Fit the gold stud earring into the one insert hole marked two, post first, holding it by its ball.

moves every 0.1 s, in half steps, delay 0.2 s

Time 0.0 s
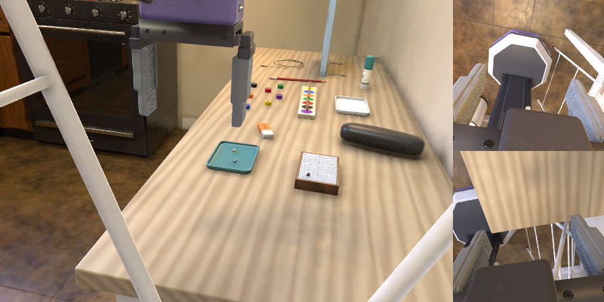C525 R492539354500600500598500478094e439429318 L397517396500600500598500478094e321441368

hold
R502500501
R507500507
R517500517e503508527
R531502532502502501500e505518548
R544506548e506528571
R556510567503500500500e510540586
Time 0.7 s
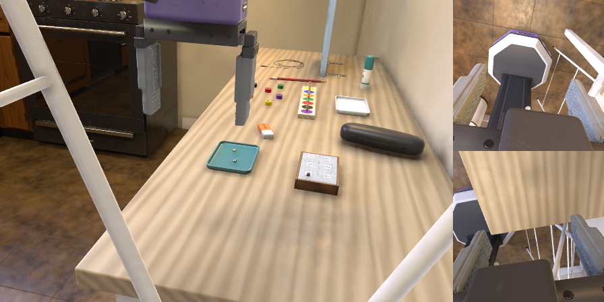C525 R493539355500600500597500478094e439430319 L397517396500600500598500478094e321441368

R566514584507496497500e513552600
R570520601508490496500e513568610
R570528616511484495500e512584614
R564538631512476494500e511600616
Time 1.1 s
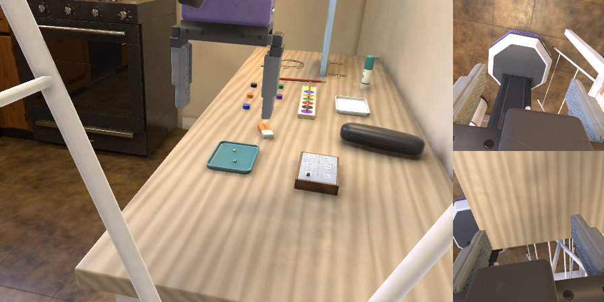C525 R502540366500600502598501478094e441435332 L397517396500600500598500478094e321441368

R554550641515468493500e509612612
R537562649515460493500e506622602
R518574648515456496500e505628589
R497582643514452498500e501628574
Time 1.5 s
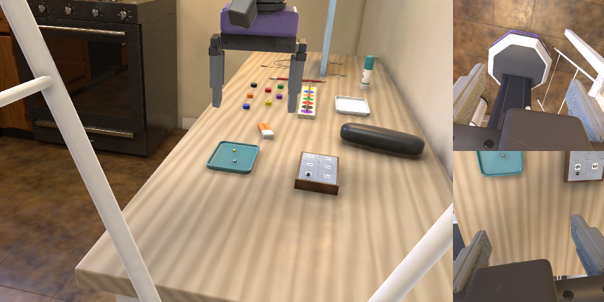C525 R513547389502600508600499493094e444455354 L397517396500600500598500478094e321441368

R479588630514452500500e500620559
R463588614512452504500e498612545
R457582592511458505500e496598534
R455568571509464504500e494580525
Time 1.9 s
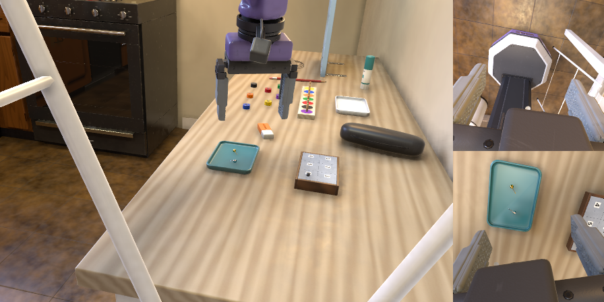C525 R512559408499599514599498516094e444470363 L397517397500600500598500478094e321441368

R464550548508474503500e494554515
R478530528
R488514514503492502500
hold
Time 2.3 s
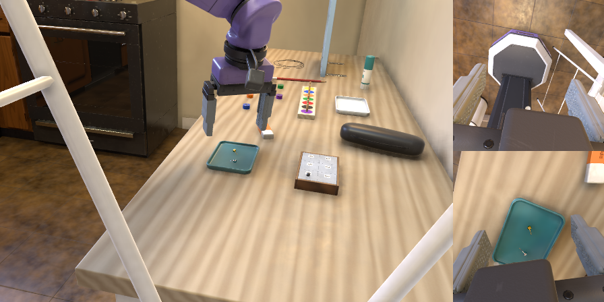C525 R506569419494598517594500534094e444483367 L397517397500600500598500478094e321441368

hold
R500502500500500500500
hold
hold
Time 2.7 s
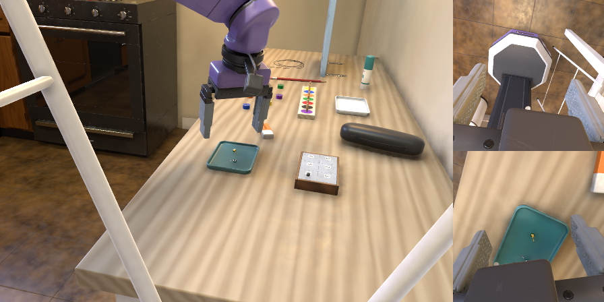C525 R505570420493598518593500536094e444485368 L397517396500600500598500478094e321441368

R501502498500500500460
R502506497500500500460
R502510494500500500460
R502512494500500500460
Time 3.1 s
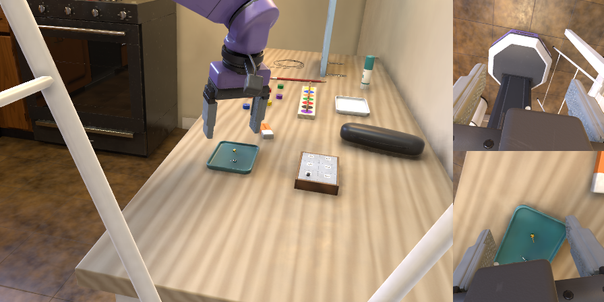C525 R505571420493598518593500536067e444485368 L397517396500600500598500478094e321441368

R502514494500500500470
R502514497
R502514497
R501514496
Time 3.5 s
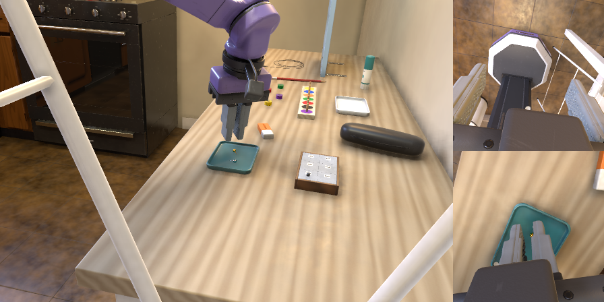C525 R506573419493598518593500536012e444486368 L397517396500600500598500478094e321441368

R502514494500498500500
R502514494
R501514496
R501514498
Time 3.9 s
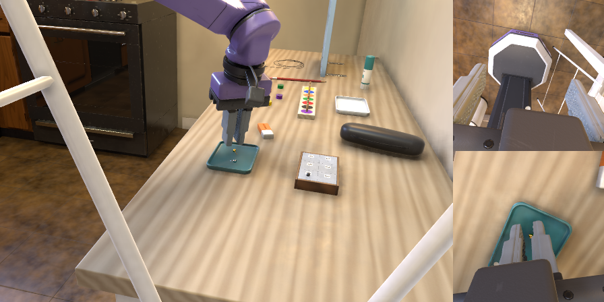C525 R506575418493598518593500537012e445487368 L397517396500600500598500478094e321441368

R500514500
R499510502
R498508503
R499506504
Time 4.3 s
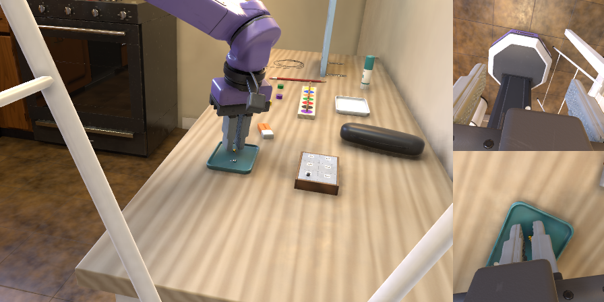C525 R506578418492598518593500537012e445488368 L397517396500600500598500478094e321441368

R499506504
R499506504
R499506504
R500500500
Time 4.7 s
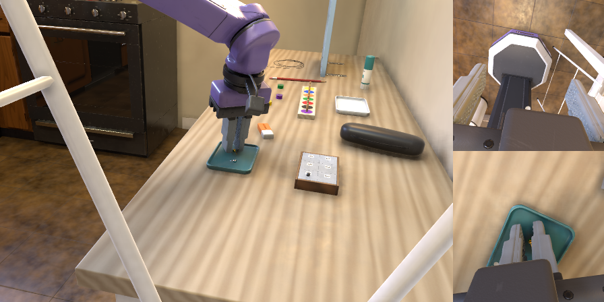C525 R506578419492598518593500537012e446489368 L397517396500600500598500478094e321441368

hold
hold
hold
hold
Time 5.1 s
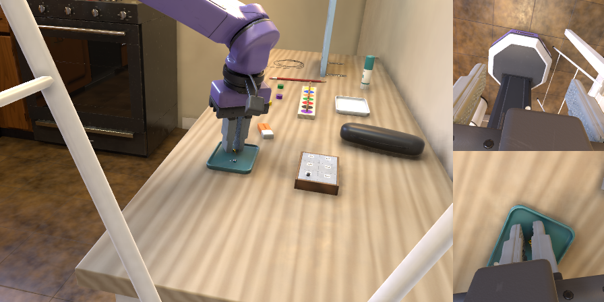C525 R506578419493598518593500537012e446489368 L397517396500600500598500478094e321441368

hold
hold
hold
hold
R501500498500500500487
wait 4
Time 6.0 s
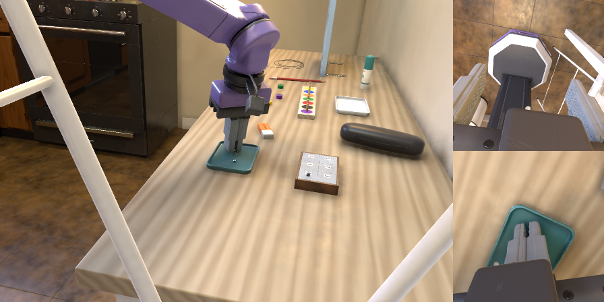C525 R506578419492598518593500537004e446489368 L397517396500600500598500478094e321441368

hold
R493480500504492501508
R481462499508480503500
R447442499517456510500
R412436496524434517500e475434487
R380448496530416524508e478438487
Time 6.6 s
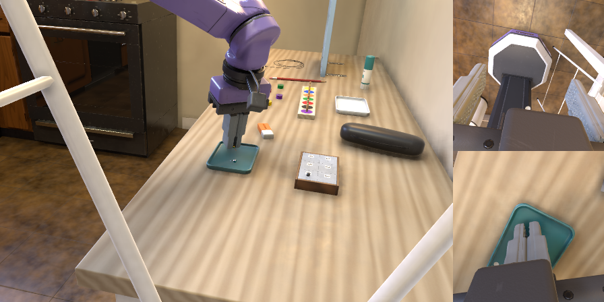C525 R503574419489597521589500546005e444484368 L397517397500600500598500478094e321441368

R364468494531408529500e488456489
R359500495529404535500e509484494
R364524494524404539500e526512501
R396542495517420534500
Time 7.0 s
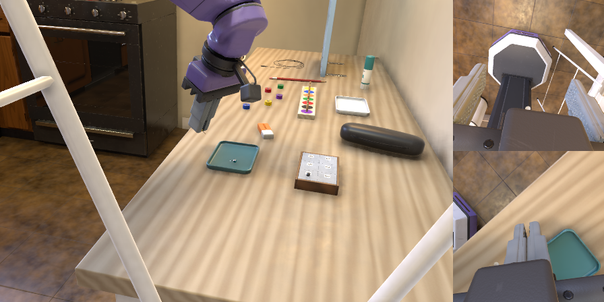C525 R484568418465590525559500581005e441476366 L397517396500600500598500478094e321441368

R432546496510440527500
R463536496506464516500
hold
hold
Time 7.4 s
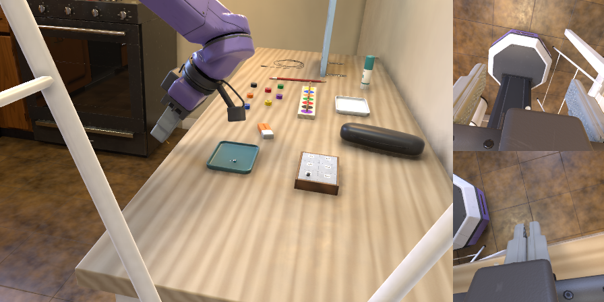C525 R471574417445582515527501596005e446480367 L397517397500600500598500478094e321441368

R498502499502498501500
hold
R500500500
hold
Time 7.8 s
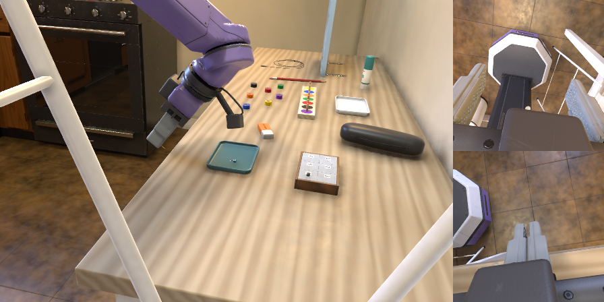C525 R470575417442580513522500598005e448483367 L397517396500600500598500478094e321441368

R506504499
R510508497
R512512496
R512512496
R512510496
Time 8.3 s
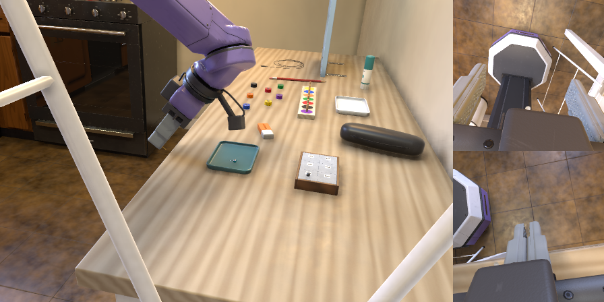C525 R470576417442580513522500598005e449483367 L397517396500600500598500478094e321441368

R510504497
R508500499
R508496499
R511496498
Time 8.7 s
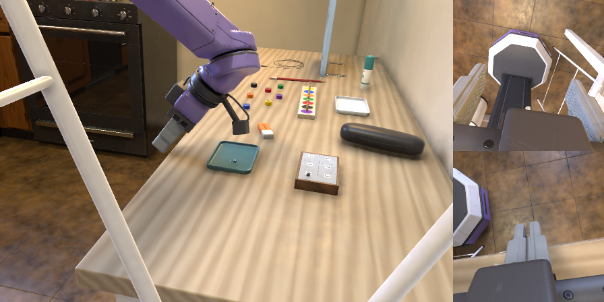C525 R472578416442580513522500598005e450485367 L397517396500600500598500478094e321441368

R514496498
R514498498
R512498496
hold
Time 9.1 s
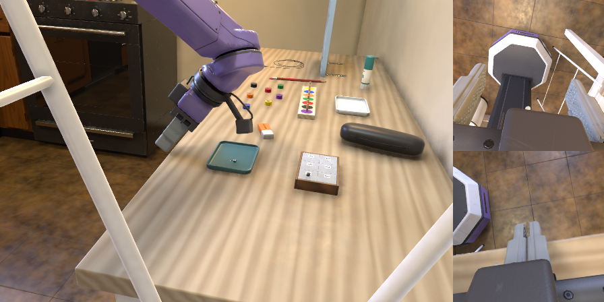C525 R474577416442580513522500598005e451485367 L397517396500600500598500478094e321441368

R506498499
R503494500
R506486499498506499500
R528472495497534493500e481468496
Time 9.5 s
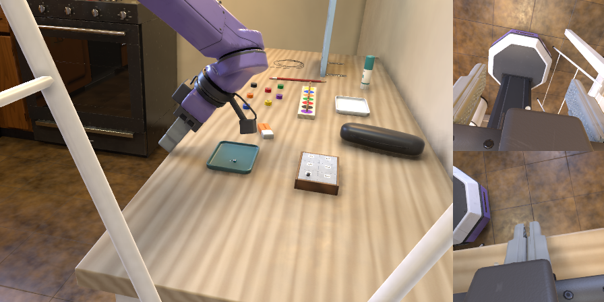C525 R475577416442580513522500598005e453485366 L397517396500600500598500478094e321441368

R554458489495566487500e466446493
R589454482491592481500e465440490
R615456473487604481500e474448489
R634466467486608482500e487466491
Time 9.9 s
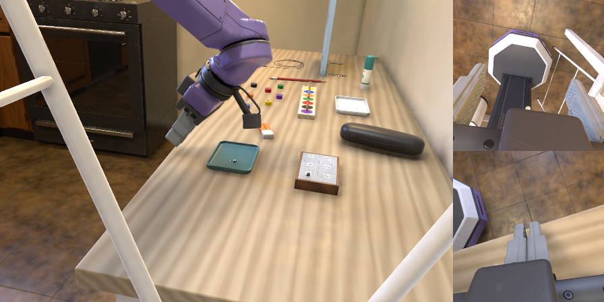C525 R480573415449583523542500591005e450481366 L397517397500600500598500478094e321441368

R645474465483606486500e497482493
R648482465482604487500e510496497
R649486463480604491500e517508500
R650492462479604492500e528522502
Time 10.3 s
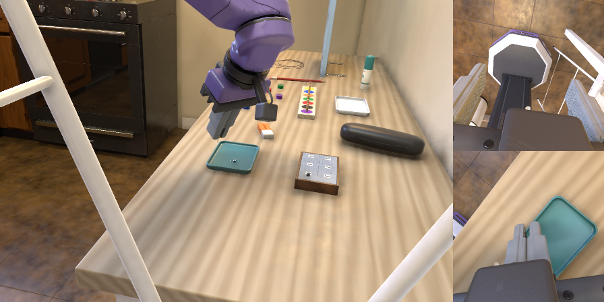C525 R504567410479590538588501547005e448474364 L397517396500600500598500478094e321441368

R651496460476606495500e538532502
R652502458477608498500e550544502
R647508459476610503500e563554498
R628514461479602505500e565560495
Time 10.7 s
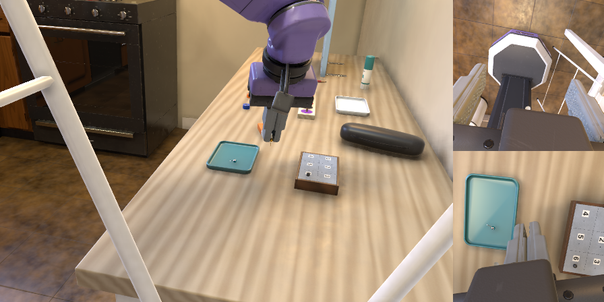C525 R528566403502595532600501491005e454478364 L397517396500600500598500478094e321441368

R604520468482590504500
R571524477487570505500
R542522486490550503500
R520516492493530503500
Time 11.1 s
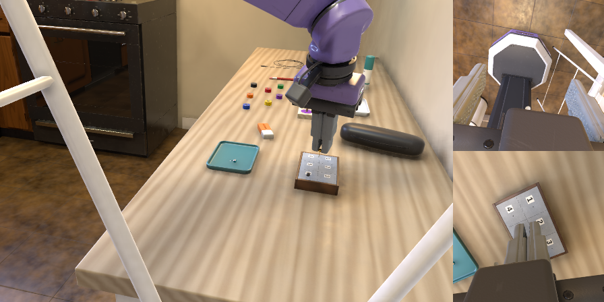C525 R545568398512598518582501443005e464487363 L397517396500600500598500478094e321441368

R510508497497516500500
hold
hold
hold
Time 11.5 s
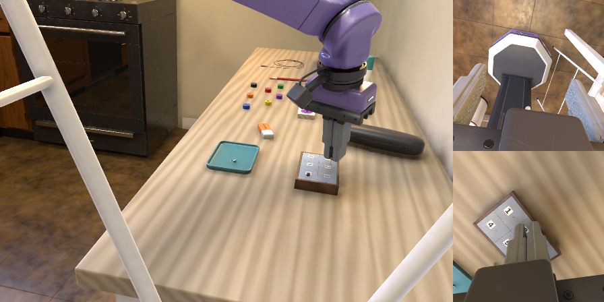C525 R548570397513598514574500433005e466489363 L397517396500600500598500478094e321441368

hold
R497502500501500498490
R496506499502500497500
R493508500503500492500
R493510500503500492500
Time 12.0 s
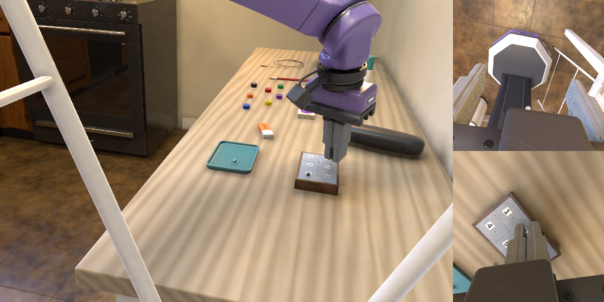C525 R548571397514598514573500432004e466489363 L397517396500600500598500478094e321441368

R496508499503500492500
hold
hold
R499502502
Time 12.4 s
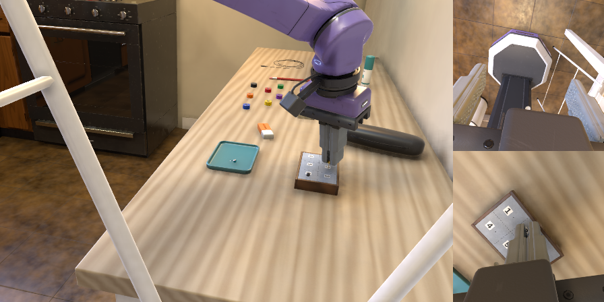C525 R547572397518597516573498432004e463489364 L397517396500600500598500478094e321441368

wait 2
R497500500
hold
R498498499
R500500497
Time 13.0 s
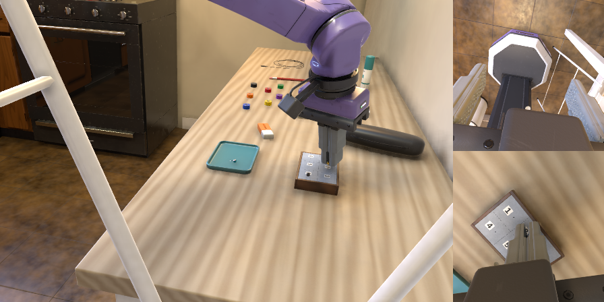C525 R547572397518597516573498432004e463489364 L397517396500600500598500478094e321441368

R501500498
hold
R503502500
R502502501
hold
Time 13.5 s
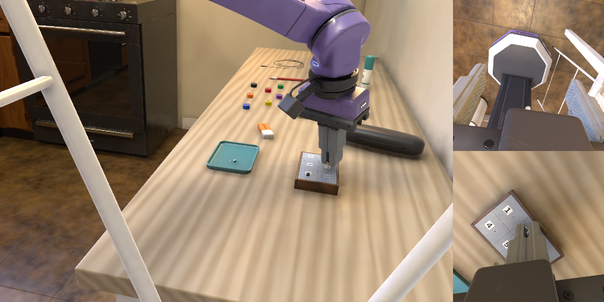C525 R547572397518597516573498432004e462489364 L397517396500600500598500478094e321441368

R499502502
hold
R497498500
R498498499
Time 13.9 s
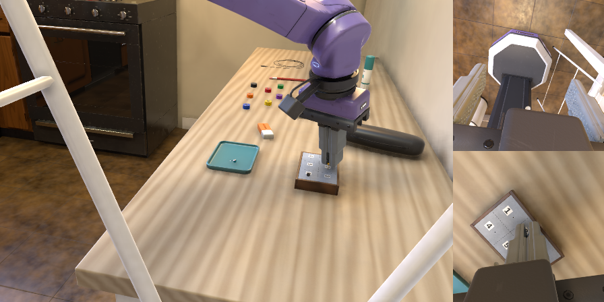C525 R547573397518597516573498432004e463489364 L397517396500600500598500478094e321441368

hold
R501502498
R501504498
R500506500
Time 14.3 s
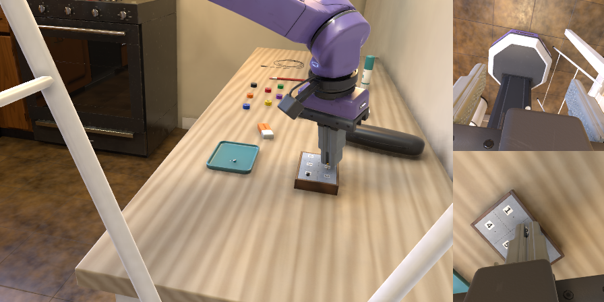C525 R547572397518597516573498432004e462489364 L397517396500600500598500478094e321441368

hold
R500504500
R500502500
hold
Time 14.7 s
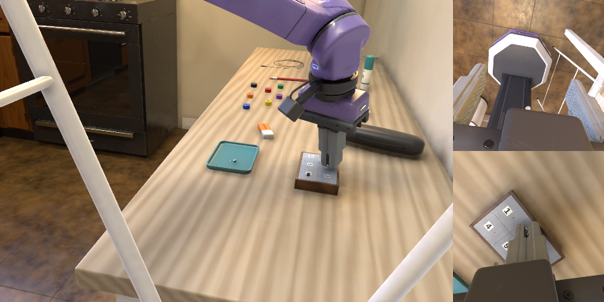C525 R547573397518597516573498432004e463490364 L397517396500600500598500478094e321441368

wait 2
R500502500
R500504500
R500506500
R500506500
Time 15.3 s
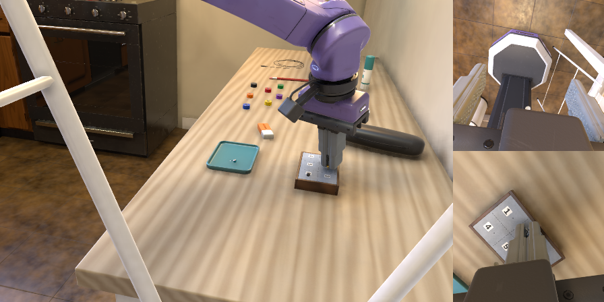C525 R547574397518597516573498432004e463490364 L397517396500600500598500478094e321441368

hold
R500504500
hold
hold
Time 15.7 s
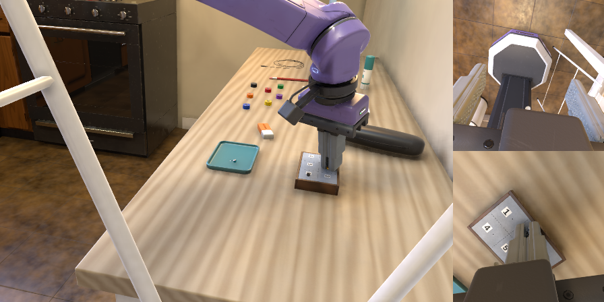C525 R547575397518597516573498432004e463490364 L397517396500600500598500478094e321441368

hold
R500500500
R500498500500500500510
R500498500500500500508
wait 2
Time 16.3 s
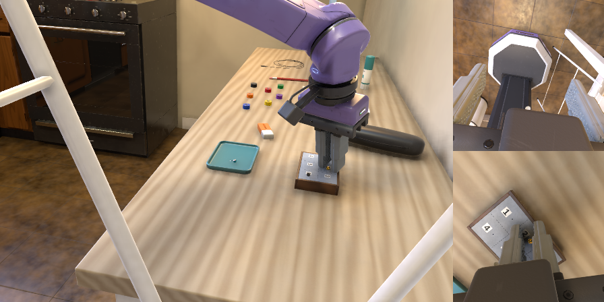C525 R547575397518597516573498432013e463490364 L397517396500600500598500478094e321441368

hold
R498494499
R498486499500500500503
R497472498
R495456497500500500525
R493444495
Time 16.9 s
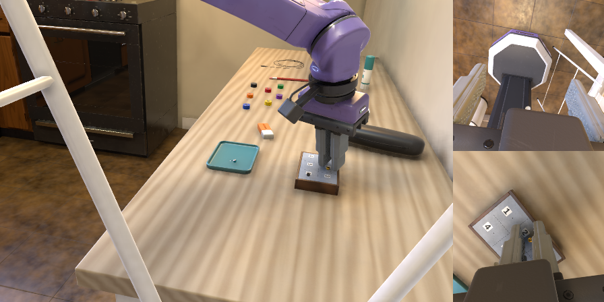C525 R547573397518597516573498432015e463489364 L397517396500600500598500478094e321441368

R493434493500500500533
R495434494e480464498
R495438494500500500526
R495450497
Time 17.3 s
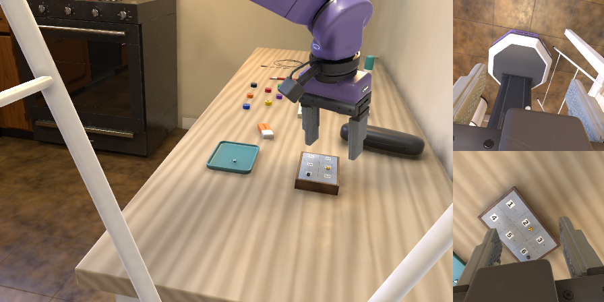C525 R546565396518597516573498432072e461484364 L397517396500600500598500478094e321441368

R495464497
R498478499
hold
hold
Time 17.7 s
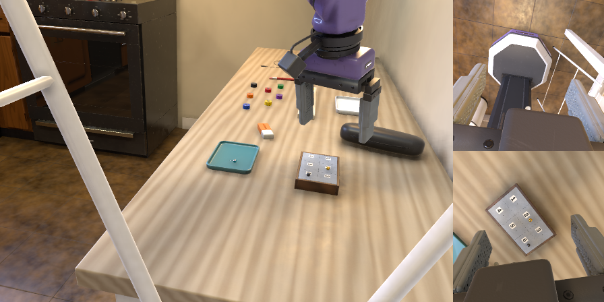C525 R546557396518597517573498432094e459480363 L397517396500600500598500478094e321441368

hold
hold
hold
hold
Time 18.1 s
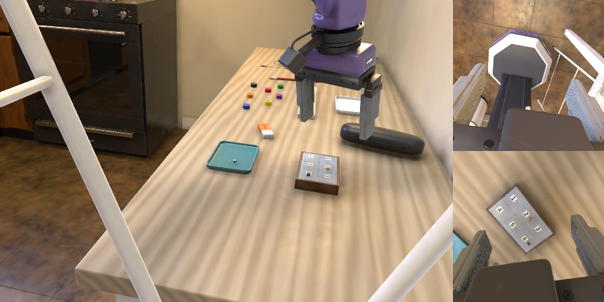C525 R546556396518597516573498432094e459479363 L397517396500600500598500478094e321441368

hold
hold
hold
hold
